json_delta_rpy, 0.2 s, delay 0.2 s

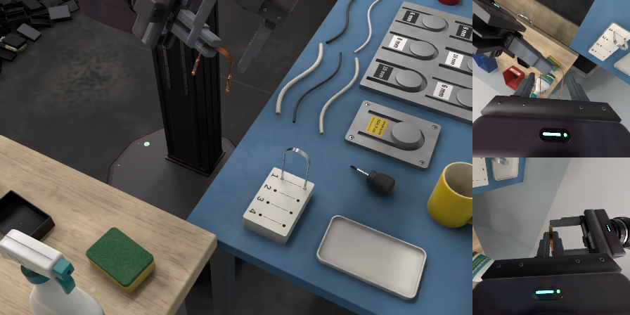R 330 350 1174, 31 94 -15, -45 28 85, 6. L 344 375 1185, 43 -30 -85, -23 88 -42, 66. Camera 805 640 1597, -57 -29 -77, -46 89 0

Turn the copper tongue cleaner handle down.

{"right": {"position": {"x": 5.2, "y": 1.3, "z": -8.9}, "rotation": {"roll": -0.3, "pitch": 8.3, "yaw": -0.9}, "grip": 0.03}, "left": {"position": {"x": -3.2, "y": 3.6, "z": 3.2}, "rotation": {"roll": 4.0, "pitch": -1.2, "yaw": -7.6}, "grip": 0.55}}
